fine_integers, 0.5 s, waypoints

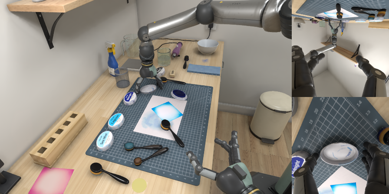R 386 -712 759, 1 0 -100, -100 5 -1, 117, tips 0 -68 145, 23 67 147, 0 67 147, -23 67 147. L 466 -149 903, 0 -100 0, 100 0 0, 83, tips 0 51 145, 23 -99 132, 0 -49 147, -23 -99 132. Camera 758 122 1393, -31 -73 -61, -90 43 -7
38572,-71188,75934,-21660,22723,-78,11715,0,-6814,14480,2303,6670,14668,0,6671,14667,-2303,6675,14665,46556,-14903,90290,12119,12103,-12149,8301,0,5125,14535,2303,-9908,13227,0,-4945,14669,-2303,-9908,13227

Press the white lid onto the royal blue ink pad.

38610,-71155,75705,-21627,22673,-102,10055,0,-5745,14482,2303,5804,14642,0,5799,14644,-2303,5797,14645,46568,-14898,90263,12118,12102,-12147,8347,0,5141,14537,2303,-10273,12868,0,-4983,14667,-2303,-10273,12868
